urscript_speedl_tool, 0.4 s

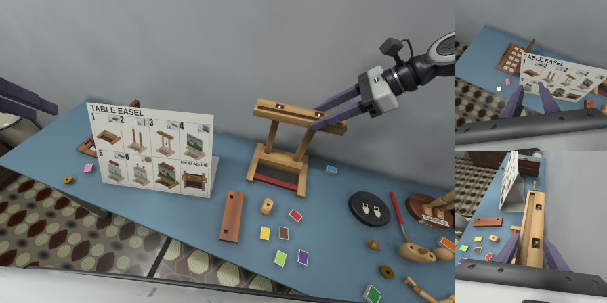R 260 337 401, -60 77 22, 35 0 94, 61. L -416 246 315, 4 88 48, 98 -14 17, 40. Base. Camera 607, 0 78 63, 100 0 0

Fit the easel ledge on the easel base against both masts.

speedl(in_tool([-0.046, 0.001, 0.055, 0.00, 0.00, 0.00]), a=5) # right
rq_move(154) # right
speedl(in_tool([0.000, 0.000, 0.000, 0.00, 0.00, 0.00]), a=5) # left
rq_move(175) # left
set_base([0.000, 0.000, 0.000])
